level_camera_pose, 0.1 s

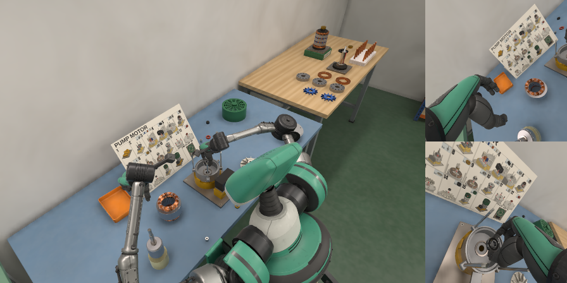R -54 917 892, 1 100 0, -53 1 85, 17, tips 15 25 124, 16 68 125, 6 45 63, -10 43 56, -22 42 51. L -260 724 568, 1 100 0, 63 0 -78, 55, tips 15 -12 125, 24 -81 125, 7 -82 126, -10 -40 66, -21 -39 59. Base. Camera 1056, -2 66 75, 100 3 0
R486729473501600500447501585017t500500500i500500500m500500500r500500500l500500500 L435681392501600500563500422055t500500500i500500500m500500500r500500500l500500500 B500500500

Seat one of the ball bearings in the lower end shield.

R487733473501600500447501585002t501518495i501483496l501499500 Ll501500499
